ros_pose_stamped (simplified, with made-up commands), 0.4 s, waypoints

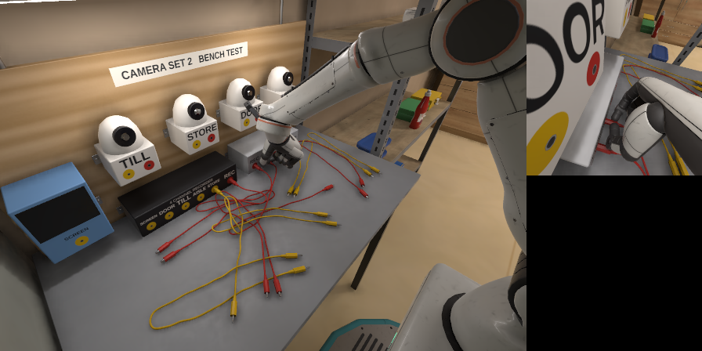R 739 -129 818, 41 12 -90, -6 -99 -16, 0, tips 22 52 155, 26 77 158, 9 64 89, -14 62 79, -31 60 72. Base. Camera 240 401 1344, 55 -55 -63, -71 -71 0
pose: {position: {x: 0.7389, y: -0.1294, z: 0.8176}, orientation: {x: -0.975, y: 0.046, z: -0.206, w: 0.071}}
gripper: {position: 0.0000}
thumb: {thumb_x: 0.0218, thumb_y: 0.0520, thumb_z: 0.1549}
index: {index_x: 0.0260, index_y: 0.0774, index_z: 0.1578}
middle: {middle_x: 0.0093, middle_y: 0.0640, middle_z: 0.0890}
ring: {ring_x: -0.0142, ring_y: 0.0615, ring_z: 0.0791}
little: {little_x: -0.0313, little_y: 0.0599, little_z: 0.0719}
base: {forward: 0.0000, left: 0.0000, turn_left: 0.000}

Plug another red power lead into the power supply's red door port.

pose: {position: {x: 0.7215, y: -0.1255, z: 0.8259}, orientation: {x: -0.974, y: 0.041, z: -0.210, w: 0.073}}
gripper: {position: 0.0026}
thumb: {thumb_x: 0.0216, thumb_y: 0.0480, thumb_z: 0.1549}
index: {index_x: 0.0249, index_y: 0.0809, index_z: 0.1579}
middle: {middle_x: 0.0093, middle_y: 0.0640, middle_z: 0.0891}
ring: {ring_x: -0.0145, ring_y: 0.0618, ring_z: 0.0794}
little: {little_x: -0.0307, little_y: 0.0597, little_z: 0.0716}
base: {forward: 0.0003, left: -0.0004, turn_left: -0.001}
